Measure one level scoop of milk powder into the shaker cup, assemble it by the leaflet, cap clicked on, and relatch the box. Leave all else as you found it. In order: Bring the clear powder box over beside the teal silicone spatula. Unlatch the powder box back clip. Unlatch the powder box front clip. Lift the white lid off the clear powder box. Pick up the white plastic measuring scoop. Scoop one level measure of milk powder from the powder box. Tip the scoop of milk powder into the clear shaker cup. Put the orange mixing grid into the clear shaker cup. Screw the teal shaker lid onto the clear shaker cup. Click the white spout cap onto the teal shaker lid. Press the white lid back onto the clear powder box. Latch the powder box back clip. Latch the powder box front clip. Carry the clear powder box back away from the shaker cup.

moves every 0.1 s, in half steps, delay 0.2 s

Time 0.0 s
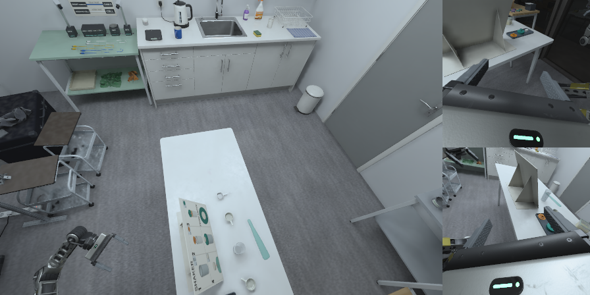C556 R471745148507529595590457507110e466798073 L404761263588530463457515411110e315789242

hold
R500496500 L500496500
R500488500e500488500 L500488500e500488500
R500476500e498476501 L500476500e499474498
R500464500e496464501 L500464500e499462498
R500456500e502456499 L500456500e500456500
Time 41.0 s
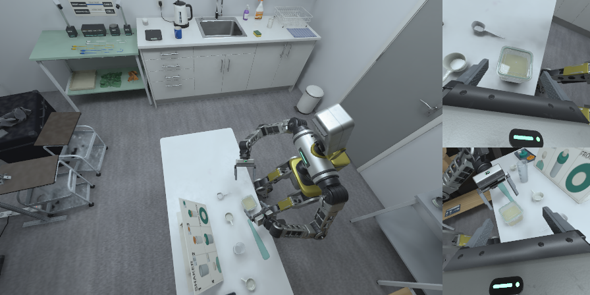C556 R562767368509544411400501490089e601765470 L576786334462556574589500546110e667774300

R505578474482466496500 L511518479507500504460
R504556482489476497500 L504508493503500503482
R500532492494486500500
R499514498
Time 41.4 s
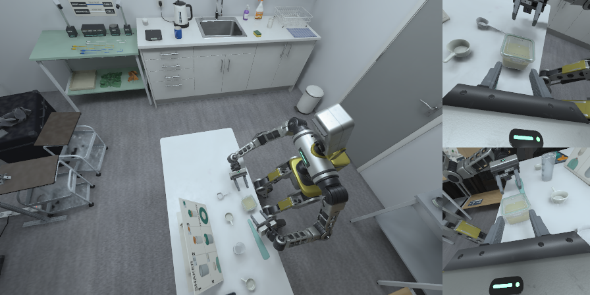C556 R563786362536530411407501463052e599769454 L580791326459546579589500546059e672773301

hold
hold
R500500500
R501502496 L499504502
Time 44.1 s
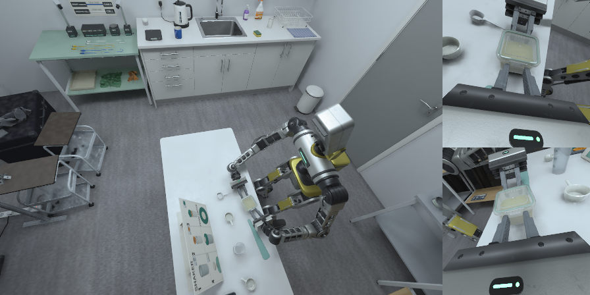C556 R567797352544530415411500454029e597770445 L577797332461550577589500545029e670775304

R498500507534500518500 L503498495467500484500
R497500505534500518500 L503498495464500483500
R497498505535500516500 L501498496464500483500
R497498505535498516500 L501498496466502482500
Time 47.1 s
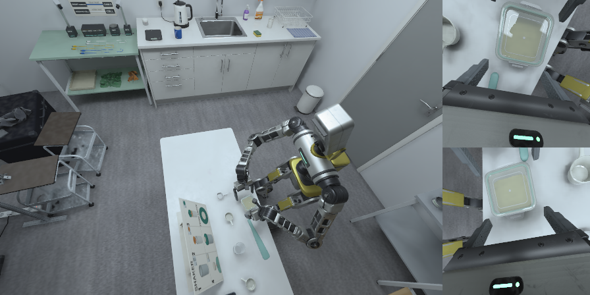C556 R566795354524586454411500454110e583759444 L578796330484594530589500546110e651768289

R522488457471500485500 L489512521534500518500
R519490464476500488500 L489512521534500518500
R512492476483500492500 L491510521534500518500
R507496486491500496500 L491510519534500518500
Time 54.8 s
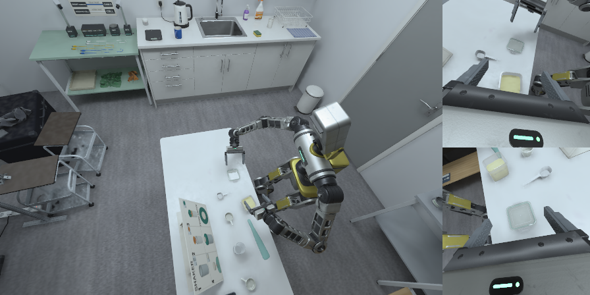C556 R549782407509564424401500487110e604755485 L571761341469553579593500536110e653764283

B507499437
B508499432
L499500502 B508499427
R501500502 B508500423
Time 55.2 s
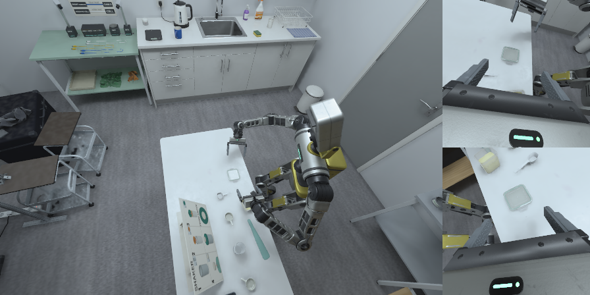C556 R551782426496564423400500505110e618755492 L561761357484553583598500519110e633764286

B508500420
B509499418
B509499417
B509499417
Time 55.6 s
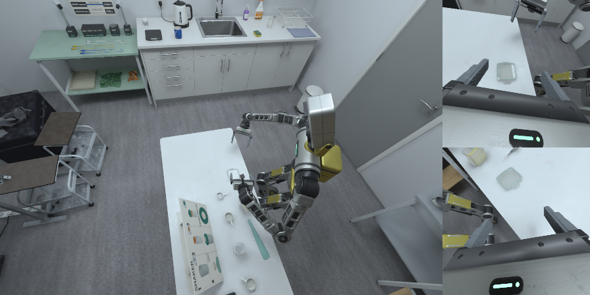C556 R558782447480564426403500525110e640755499 L554761377501553585600500499110e607764294

B509499417
B509499418
B508500420
B508500423
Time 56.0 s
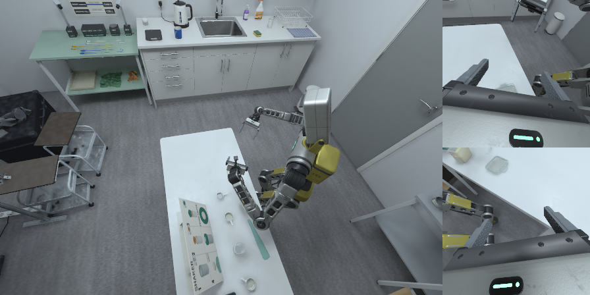C556 R575781472461564434414500551110e664755500 L551761407525553581596500471110e581764310

B508500427
B508499432
B507499437
B506500443
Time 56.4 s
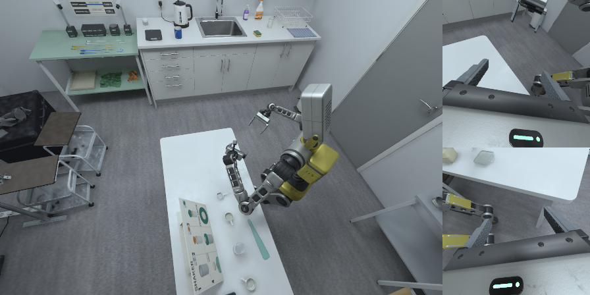C556 R592782489447564445428500569110e687755495 L554761431542553573587499450110e562764329

R498500499 L499500498 B505500449
R498500499 B505500456
B504500464
B503500472
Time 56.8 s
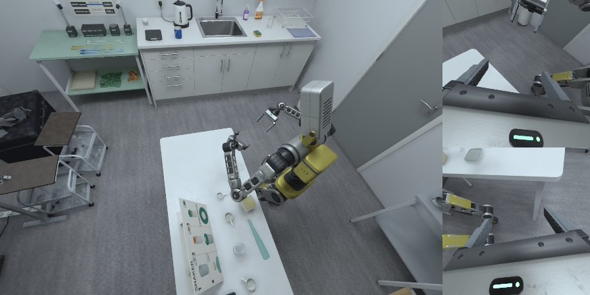C556 R606782497439564453439500579110e702755488 L560761445553553566578500438110e551764347

B502500480
B501500488
R498500499 L498500499 B499500495
R498500499 B494500496
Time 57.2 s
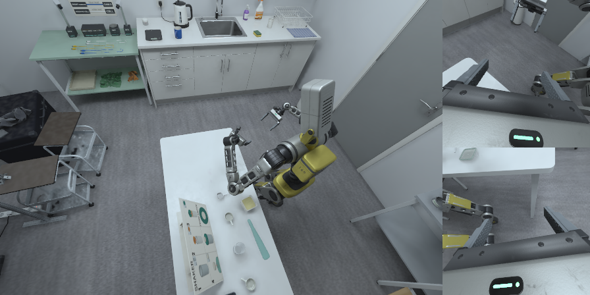C556 R615782501435564459447500585110e710755484 L564761454559553561572500431110e546764356

B485500492
B474500487
B464500482
B455501478
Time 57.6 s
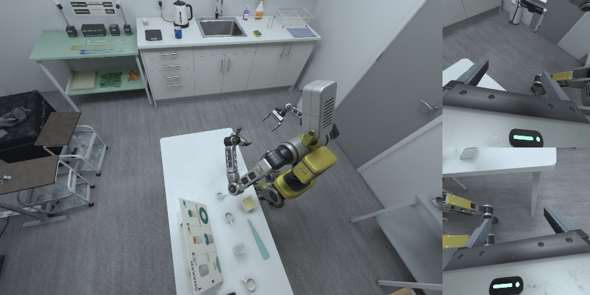C556 R619782498434564460448500586110e712755480 L567762452560553560571499430110e547764356

L502498499 B448501474
R502498499 B442502471
B437502469
L500500500 B434502467
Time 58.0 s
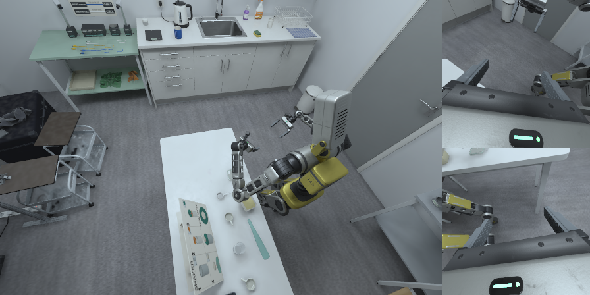C556 R636782482432564465454500589110e727755460 L582761439564553556566499425110e554764346

B432502466
B432502466
B433502466
B435502467
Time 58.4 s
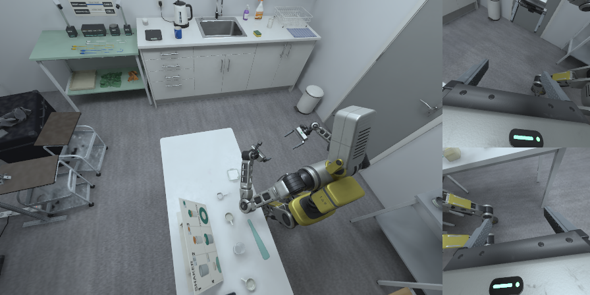C556 R659782457428564472464500593110e746755426 L600761420569553549558500419110e563764330

B439502469
B444502472
B451501476
B459500480
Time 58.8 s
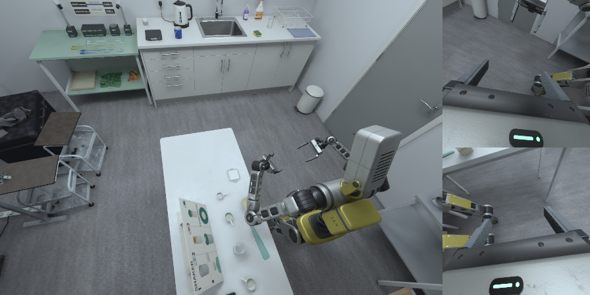C556 R678781431426564479473500596110e763755391 L616761400574553542550500413110e570764314

B467500484
R499502502 L498502501 B477501488
R498502501 B487500493
B496500499
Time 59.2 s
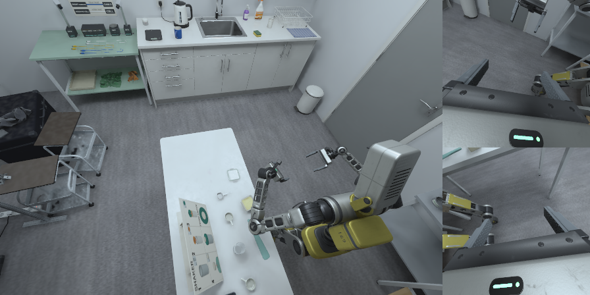C556 R688781414425564484478500598110e771755367 L625761387576553538545500411110e574764302

B500500506
B500500514
B499500522
B499500531
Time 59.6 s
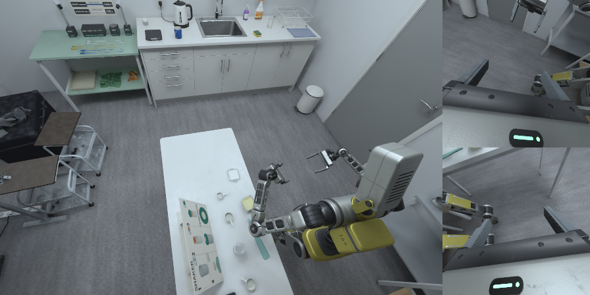C556 R688782412425564483478500598110e772755364 L624762385576553538545500411110e575764299

R498500501 B499500539
B499500546
L499500498 B498500553
B498500559
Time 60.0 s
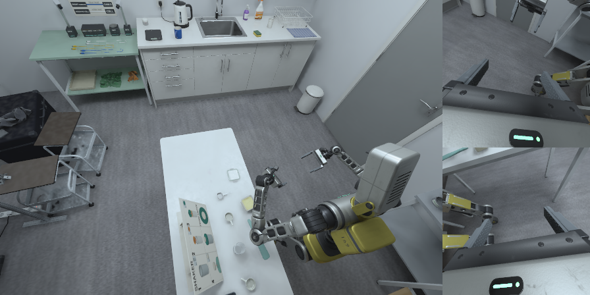C556 R677782412427564476468500595110e766755371 L616762378571553546554500416110e576764290

B498500565
R498500501 B499500570
B499500574
B499500577
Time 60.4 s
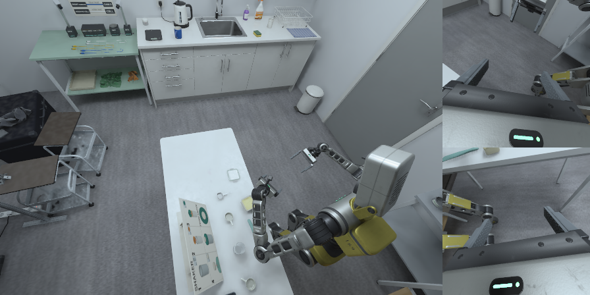C556 R657782409433564463451500587110e753755385 L604762365562553558568500427110e580764271

B498500580
B498500582
R500498500500498500500 L499500498 B498500583
B498499584
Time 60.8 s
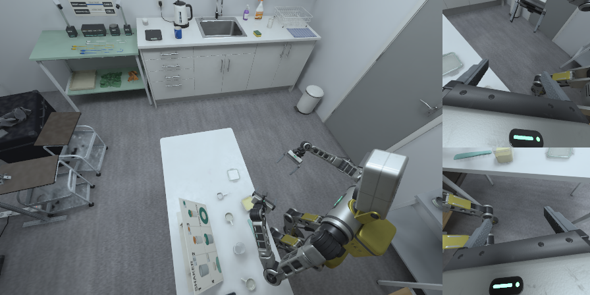C556 R632782401444564448432500574110e732755399 L591762345547553571584500445110e589764249

R500500500500500500500 L500500500 B498499583
B499500581
B499500578
B499500575
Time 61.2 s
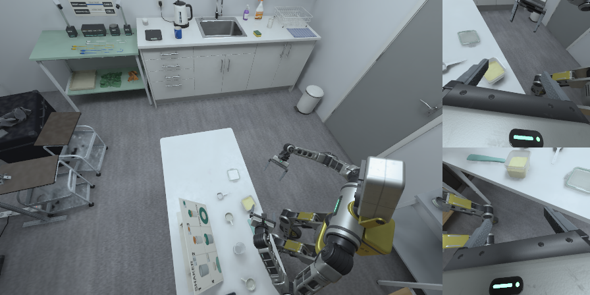C556 R612782388457564437417500556110e706755409 L584761324530553579594500465110e606764228

B498500572
B498500567
B499500561
B499500555
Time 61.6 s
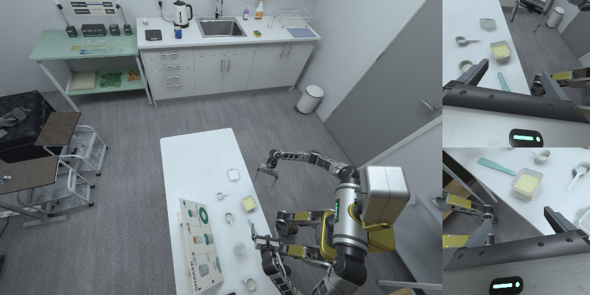C556 R593782367474564428406500534110e681755412 L582761299509553584599500489110e625764212

L499500502 B499500548
B499500541
R502500501 B499500533
B500500525
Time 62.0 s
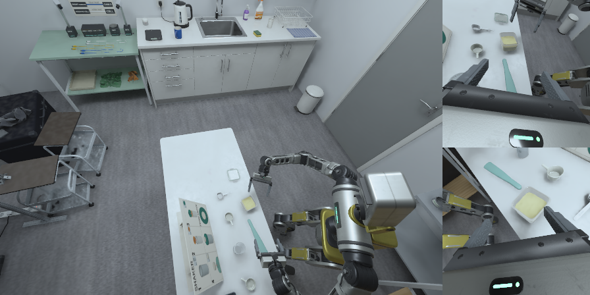C556 R584782352486564425402500519110e663755410 L584761283496553585600500505110e641764204

B500500517
R499500502 L501500502 B500500509
L501500502
hold
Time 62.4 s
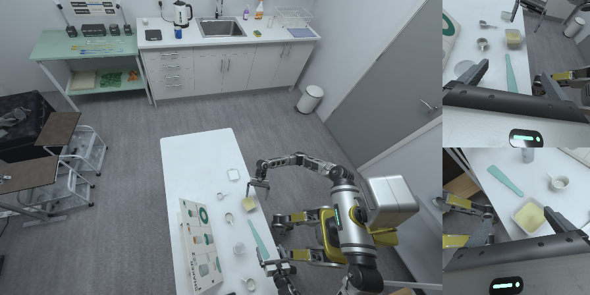C556 R581782346491564424401500512110e655755408 L585761277490553584599500512110e648764201

hold
hold
R487498506498510501500
R472498510496522501500
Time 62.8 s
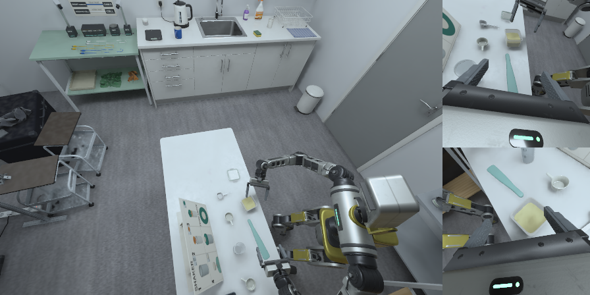C556 R581782346491564424401500512110e654755408 L585761277490553584599500512110e649764201

R449498518492536502500
R432500524488550503500
R423506531489558505500
R420512534489562507460
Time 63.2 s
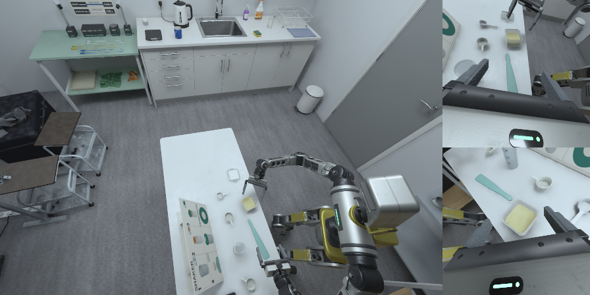C556 R572781349475561425405500531110e655756408 L585761277490553584599500512110e649764201

R418516534490564509460
R422522535490562509460
R427526536490560511500e507538457
R434530534492558510500
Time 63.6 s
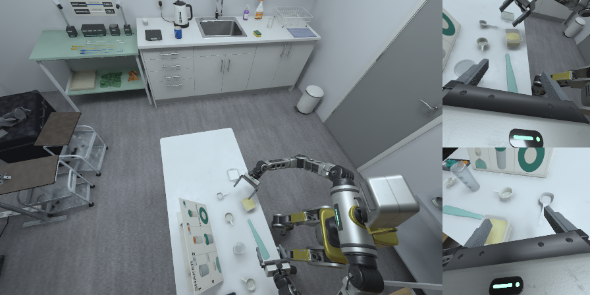C556 R555784356441553439428500570110e658759405 L585761277490553584599500512110e649764201

R451526525496546507460
R467518517498530507461
R486510508499516504500
R497504503500506500500
